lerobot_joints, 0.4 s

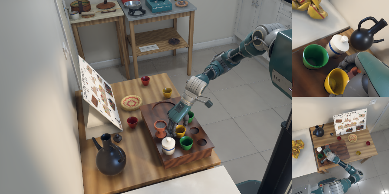R joints 6 44 -25 124 28 -69 25, 444 -154 964, 0 0 -100, 95 31 0, 47, tips 15 14 124, 24 76 125, 6 75 125, -10 43 55, -22 42 51. Torso joints 848. Base. Camera 775 615 1836, -19 -76 -63, -96 28 -6
{"j1.pos": 5.6, "j2.pos": 44.2, "j3.pos": -25.4, "j4.pos": 124.0, "j5.pos": 28.3, "j6.pos": -68.9, "j7.pos": 24.7, "grip.pos": 49, "thumb_x.pos": 15.0, "thumb_y.pos": 13.7, "thumb_z.pos": 124.5, "index_x.pos": 23.6, "index_y.pos": 76.3, "index_z.pos": 125.3, "middle_x.pos": 5.8, "middle_y.pos": 74.9, "middle_z.pos": 125.0, "ring_x.pos": -9.8, "ring_y.pos": 43.4, "ring_z.pos": 55.5, "little_x.pos": -22.0, "little_y.pos": 41.6, "little_z.pos": 50.8, "t1.pos": 848.3, "forward.pos": 0.0, "left.pos": 0.0, "turn_left.pos": 0.0}

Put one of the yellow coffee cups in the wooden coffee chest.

{"j1.pos": 5.6, "j2.pos": 44.2, "j3.pos": -25.4, "j4.pos": 124.1, "j5.pos": 28.3, "j6.pos": -69.1, "j7.pos": 24.8, "grip.pos": 52, "thumb_x.pos": 14.8, "thumb_y.pos": 11.6, "thumb_z.pos": 124.5, "index_x.pos": 23.9, "index_y.pos": 77.6, "index_z.pos": 125.4, "middle_x.pos": 5.8, "middle_y.pos": 76.1, "middle_z.pos": 125.0, "ring_x.pos": -9.9, "ring_y.pos": 43.7, "ring_z.pos": 55.3, "little_x.pos": -21.7, "little_y.pos": 41.6, "little_z.pos": 50.7, "t1.pos": 848.3, "forward.pos": 0.0, "left.pos": -0.1, "turn_left.pos": 0.0}
